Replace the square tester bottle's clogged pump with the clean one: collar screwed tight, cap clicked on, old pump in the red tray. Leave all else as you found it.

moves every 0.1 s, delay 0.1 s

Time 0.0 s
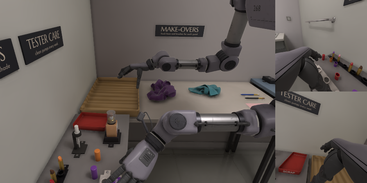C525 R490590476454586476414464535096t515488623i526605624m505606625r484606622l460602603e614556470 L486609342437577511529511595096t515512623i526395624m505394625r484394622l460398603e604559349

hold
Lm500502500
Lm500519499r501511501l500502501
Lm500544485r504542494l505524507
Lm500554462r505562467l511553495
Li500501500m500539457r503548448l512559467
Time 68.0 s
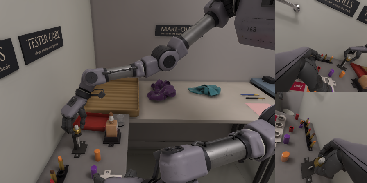C525 R439614400500600500435500424027t515525624i522567626m505566626r488543556l472540551e529546434 L486605337477558578596500528053t515500624i525407626m505457574r489460566l473462559e592563340

R500490499500498500500t500493500i501506500m500508500r500499503l500499502
R500481499i501506500r500499505l501498505
R500475499t500497500r500499505l501498505
R500476500r500499506l500499505
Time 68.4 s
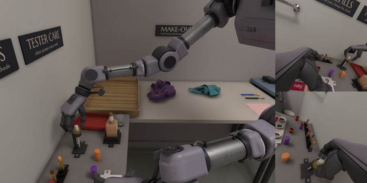C525 R439608400500600500436500423040t515519624i523574625m505574626r488542559l473538554e531547435 L486605337477558578596500528053t515500624i525407626m505457574r489460566l473462559e592563340

R500484500m500500499r500499505l500500504
R500492500r500499504
hold
hold
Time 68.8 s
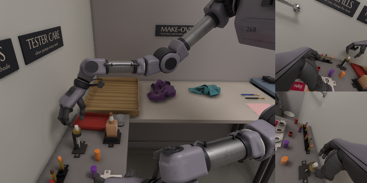C525 R439602400500600500436500423041t514519624i523574626m505574625r489540565l473538559e531548435 L486605337477558578596500528053t515500624i525407626m505457574r489460566l473462559e592563340

hold
Rt500499500i500502500
Rt500493501i501509502m500491497
Rt500482501i502520501m500478480
Rt500475499i502523499m500472461
Rt501477497i502519497m500481457
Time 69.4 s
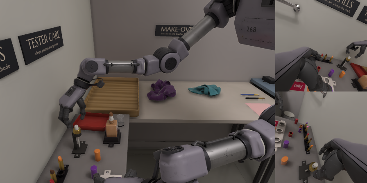C525 R439602400500600500436500423052t514506626i524590627m505556611r489540566l473538559e531548435 L486605337477558578596500528053t515500624i525407626m505457574r489460566l473462559e592563340

Rm500494474
Rm500499490
Rt500498500m500500497
Ri500501500
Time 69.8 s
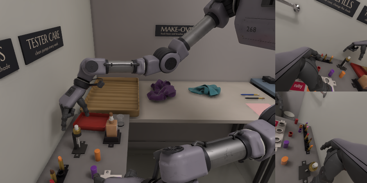C525 R439602400500600500436500423071t515488623i526604624m505544576r489540566l473538559e531548435 L486605337477558578596500528053t515500624i525407626m505457574r489460566l473462559e592563340

hold
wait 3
R502499498499500499500t500503501i499493501
R506498494498500496500t500507501i499489501
R511496489496500492500t500510501i499488500
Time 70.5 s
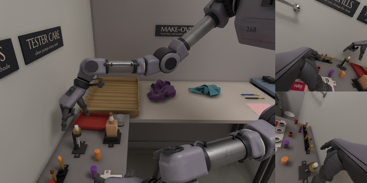C525 R439602399501600499436500423068t515489623i525600625m505544575r489540566l473538559e531548435 L486605337477558578596500528053t515500624i525407626m505457574r489460566l473462559e592563340

R516494483494501489500t500510500i499490500
R520494480492501486500t500510500i499490500
R523494477491501485500t500510500i499490500
R524493476490501484500t500511500i499490500
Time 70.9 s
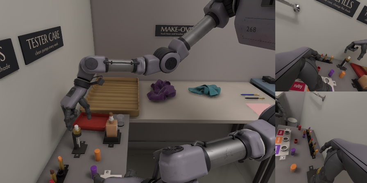C525 R447600392518598490436504424047t515503624i524585625m505544575r489540566l473538559e531547433 L486605337477558578596500528053t515500624i525407626m505457574r489460566l473462559e592563340

R524492475490501483500t500511500i500495500
R523493477491501483500t500509500i500495500
R523493477491501484500t500502500i500496500m500500499
R522494478492501485500t500497500i500499500
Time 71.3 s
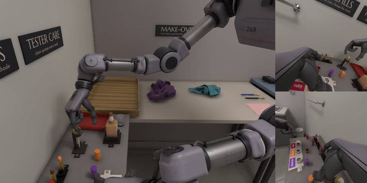C525 R456597382536591478436508424032t515514624i523578625m505544575r489540566l473538559e531547432 L486605337477558578596500528053t515500624i525407626m505457574r489460566l473462559e592563340

R520495481493501487500t499500500i500499500
R514496486494501490500t499500500
R509498491496501493500t500506499i499494499r500500499
R504499496t500501500i500500501r500500501
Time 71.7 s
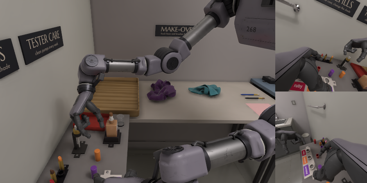C525 R465594374553579468436512424031t515514624i523575625m505544574r489540566l473538559e532547430 L486605337477558578596500528053t515500624i525407626m505457574r489460566l473462559e592563340

Rt500502500i500500501
Ri500503500r500500501
hold
hold
hold
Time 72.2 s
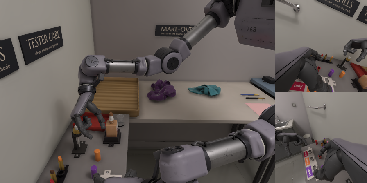C525 R466594373554578467436512424028t515517624i523576625m505544574r489540567l473538559e532547430 L486605337477558578596500528053t515500624i525407626m505457574r489460566l473462559e592563340

B500500496
B500500483
B500500465
B500500449
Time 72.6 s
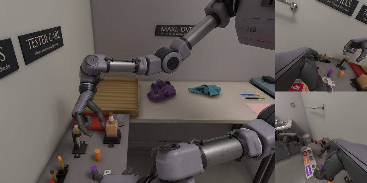C525 R465594377553578466434512426028t515517624i523576625m505544574r489540567l473538559e532547432 L484605340479558579597500525053t515500624i525407626m505457574r489460566l473462559e591563341

B500500438
B500500431
B500500431
B500500438
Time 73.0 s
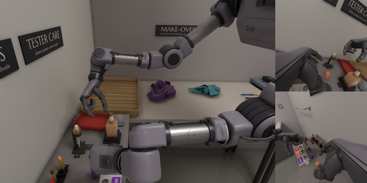C525 R462594407546578457422512439028t515517624i523576625m505544574r489540567l473538559e538547447 L474605367494557582600500507053t515500624i525407626m505457574r489460566l473462559e581563347

B500500450
B500500467
B500500485
hold
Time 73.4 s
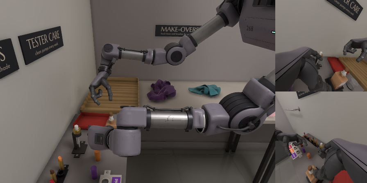C525 R464594429539578451414512450028t515517624i523576625m505544574r489540567l473538559e545547460 L471605388505558582600500494053t515500624i525407626m505457574r489460566l473462559e572563355

hold
hold
hold
R502503498t500501500i500499500 L500504506t500498500i500502500
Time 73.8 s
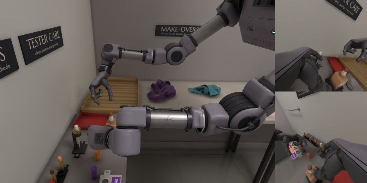C525 R464594428540578451415512450028t515517624i523576625m505544574r489540567l473538559e545547460 L471605387504558582600500494053t515500624i525407626m505457574r489460566l473462559e572563355

R505507494t500505500i499496500 L500508513t500495500i499505500
R510515489 L501515525t500495500i499505500
R514521486t500504500i499496500 L501521535t500495500i499505500
R515524485t500504500i499496500 L502526542t500495500i499505500
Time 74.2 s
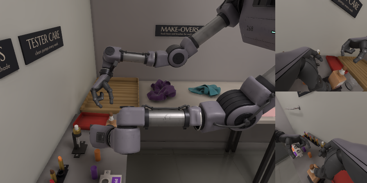C525 R467599424540578451414512450022t515521624i523572625m505544574r489540567l473538559e548550458 L471610396505557582600500494045t515495624i524413626m505457574r489460566l473462559e571561360

R512524487i500496500 L502527544t500495500i499505500
R507520492t500504500i500496500 L502526540500500500500t500496500i499505500
R504514495t500504500i500496500 L501523535t500497500i499505500
R501506498t500504500i500496500 L500517525t500497500i499505500
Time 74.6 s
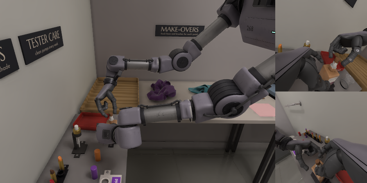C525 R471608420540578451415512450015t515526624i522566625m505544574r489540567l473538559e551553455 L472621413505557582600500494037t515490624i524419626m505457574r489460566l473462559e565555366

Rt500504500i500496500 L500511517t500497500i499505500
Rt500504500i500496500 L500506508t500497500i500505500
Rt500504500i500496500 Lt500497500i500505500
Rt500504500i500496500 Lt500496500i500499500
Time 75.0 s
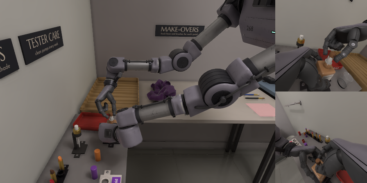C525 R471608420540578451415512450008t515530624i522561625m505544574r489540567l473538559e551553455 L472624417505557582600500494031t515486624i523425626m505457574r489460566l473462559e559549366

Rt500499500i500495500 Lt500496500i500499500
Ri499495500 Lt500498500i500504500
Rt500501500i500498500 Lt500493499i499512498m500500498r500499498l500500499
Rt501508499i500495498r500500499 Lt501487498i499518496m500500497r500500497l500500497
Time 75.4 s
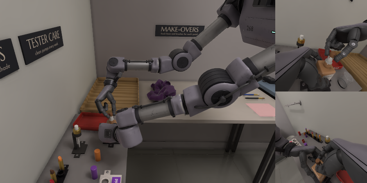C525 R471608420540578451414512450006t515529624i521558626m505544574r489540567l473538559e551553455 L472624417505557582600500494029t515485624i523425626m505457574r489460565l473462559e559549366

Rt501512497i499492496m500500497r500500497l500500497 Lt501484497i499518495m500500497r500500497
Rt501508498i500493497 Lt501483497i498519495m500500497r500500497l500500498
Rt501509498i500492497m500500497r500500497 Lm500500497r500500497l500500498
R500499499i499491497m500500497r500500497l500500498 Li499518496m500500497r500500497l500500498
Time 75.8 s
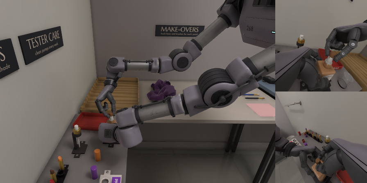C525 R471608420540578451415512450004t515532624i521557625m505544571r489540563l473538556e551553455 L472624417505557582600500494027t515483624i523426625m505456570r489460561l473462556e559549366

R500496499m500500497r500500497l500500498 Lm500500497r500499497l500500498
R500493500t501510497m500500497r500500497l500500498
R499490500t502511497i499490497m500500497r500500497l500501498 Lm500500497r500499498l500499498
R499487500t503512496i499488495m500500497l500501498
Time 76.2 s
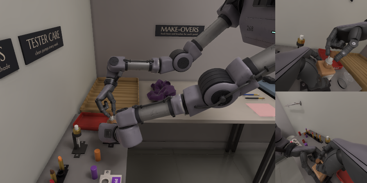C525 R471606420540578451414512450003t513533624i521557626m505544567r489540559l473538554e552554455 L472624417505557582600500494027t515483624i523426625m505456566r488459558l473462553e559549366

R499485500t504514496i499486494m500500497r500501498l500501498 Lm500500497r500499498l500499498
R499483500t504515495i499484493r500501498l500501498
R498473501t504517495i498483493m500501498
R498465500r500501499l500501499 Lm500499499r500499499l500499499
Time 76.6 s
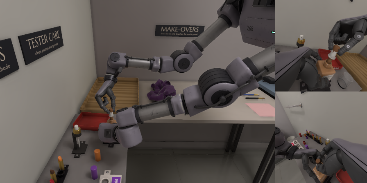C525 R471599420539578451414512450002t513533624i521557625m505544564r488541557l472539551e553554455 L472624417505557582600500494027t514483624i523426625m505456563r488458556l473461551e559549366

R499462501
R501468500r500502499
R501474500
R500483500
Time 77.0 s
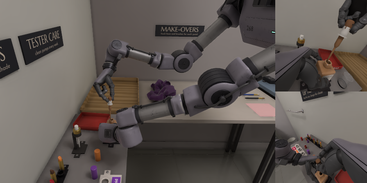C525 R471586420539578451414512450003t513533624i521557625m505545563r488543556l472540551e553554455 L472624417505557582600500494027t515483624i523426625m505455563r488457555l472460551e559549366

R501493500
Rt505517494
hold
hold
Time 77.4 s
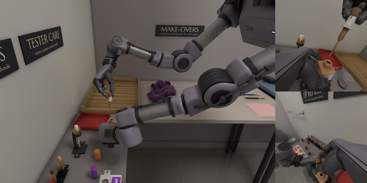C525 R471583420540578451414512450002t513533624i521557626m505545563r488543556l472540551e552554455 L472624417505557582600500494027t515483624i523426625m505455563r488457555l472460551e559549366

R499502502501499501500 Lt502487498i499514497
R497505504502498504500 L500500499500501501500t501496500i500505500
R495509508504495507500 L500499499t500501500i500499500
R494513512506493510500 L500499499500501501500
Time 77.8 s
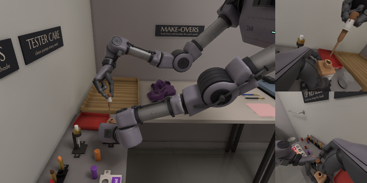C525 R470585422537581455416509447003t513533624i521557626m505545563r488543556l472540551e552554456 L472624417505557582600501494030t515485624i523425626m505455563r488457555l472460551e558548366

R493517514508492512500 L501499499500501501500t499500500
R491519515508491514500 L500498498500501501500t500501500i500500499
R491519515508491514500t506517495 L500497495500500500500t500503500i500498500
R491519517509491515500 L499492490500499498500t500506500i501493500m500501503r500501503l500501502
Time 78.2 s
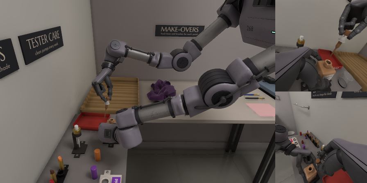C525 R466593429526591469422501437003t514533624i521557626m505545563r488543556l472540551e551553457 L472623416505557582600502493032t515487624i523423625m505455563r488457555l472460551e560550366

R492519516510491515500 L499483479t500509500i501490500m500501507r500503506l500501504
R493520514509491514500 L500474471t500508500i501491500m500501508r500503507l500501504
R493520513509491514500 L499467467m500500506r500501506l500501505
R493522513509490514500 L499465470m500500504r500500504l500501505
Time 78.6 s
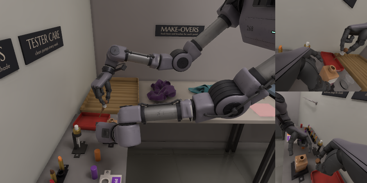C525 R462601436510598484432495427003t515533625i521557626m505545563r488543556l472540551e552554458 L472614406505558582600500494046t515496624i524412626m505457571r489460563l473462556e570560365

R494522512509490515500 L498471477m500500503r500500503
R494522510509491515500 L499482486
R495524510509491515500 L500491494t500499500
R495524509509491514500
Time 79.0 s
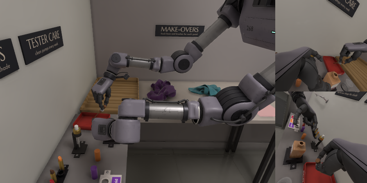C525 R459611441490599497444492418003t515533625i521557626m505545563r488543556l472540551e554556458 L471605399505558582600500494047t515496624i524412626m505457574r489460566l473462559e572562363

R496525508509491514500
R496525507509491515500 L499500500
R496526506509490515500
R496526507509490514500
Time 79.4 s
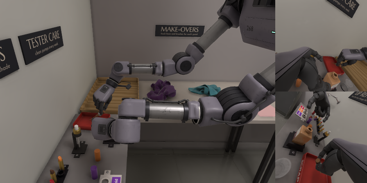C525 R456621444470595507457493410003t515533625i521557626m505545563r488543556l472540551e557558458 L471605399505557582600500494046t515496624i524412626m505457574r489460566l473462559e572562362

R495525508509491514500
R496525507509491514500
R497523506508492513500
R498519504506493510500
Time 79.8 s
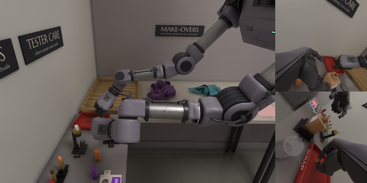C525 R454630447453588513469497405003t515533625i521557626m505545563r488543556l472540551e556558459 L471605399505557582600500494046t515496624i524412626m505457574r489460566l473462559e572562362

R499514503504495507500
R500510501503497504500
R501506500501499502500
hold
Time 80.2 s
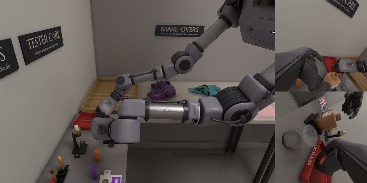C525 R453635448444582515475500403003t515533625i521557626m505545563r488543556l472540551e555557459 L471605399505557582600500494046t515496624i524412626m505457574r489460566l473462559e572562362

hold
hold
R500501499t502509498i499491497
Rt501500500i500499500
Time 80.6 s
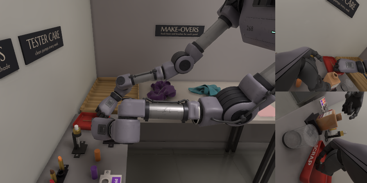C525 R453635448444582515475500403003t515533625i521557626m505545563r488543556l472540551e555557459 L471605399505557582600500494046t515496624i524412626m505457574r489460566l473462559e572562362

R500500499499501500500t500499500i500501500
hold
R500499500499501500500t500500499i500501500
R500498500499501500500t500499500
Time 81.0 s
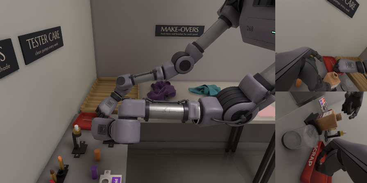C525 R453635448444582515474499404006t515531625i521559626m505545563r488543556l472540551e555557459 L471605399505557582600500494046t515496624i524412626m505457574r489460566l473462559e572562362

R500494500500500500500t500495500i500505500m500500501
R501489500501498500500t500493500i501509499m500499505r500498504l500499504
R500476500t500491500i501511500m500498507r500499505l501498505
R499463503500499499500t500491500i501511500m500499507r500499505l501498506
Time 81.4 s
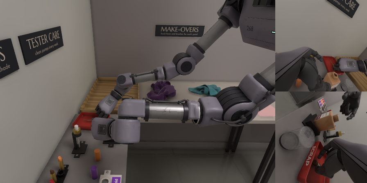C525 R453630448444582514475500403017t515524625i522568625m505543568r488542559l473539554e559560459 L471605399505557582600500494046t515496624i524412626m505457574r489460566l473462559e572562362

R499455510497498499500m500500506r500499505l500499504
R499453518494497499500r500499505l500500503
R498452525492496499500r500499504l500500502
R498452527491496499500i500501500m500500501r500499502
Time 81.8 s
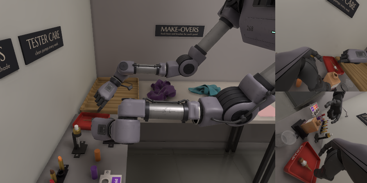C525 R453613453445583508478495403026t515518625i523574626m505543573r489541565l473538559e562562463 L471605399505557582600500493046t515496624i524412626m505457574r489460566l473462559e572562362

R497457526491496499500
R498462523492496498500
R498472516494497499500
R499482510497498499500
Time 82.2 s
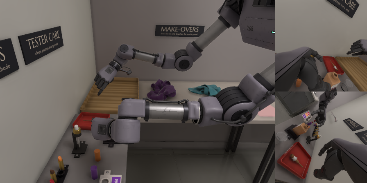C525 R453595463446584495483483403027t515518625i523575626m505543574r489540566l473538559e560558479 L471605399505557582600500494046t515496624i524412626m505457574r489460566l473462559e572562362

R500493504
hold
hold
hold
B500500504
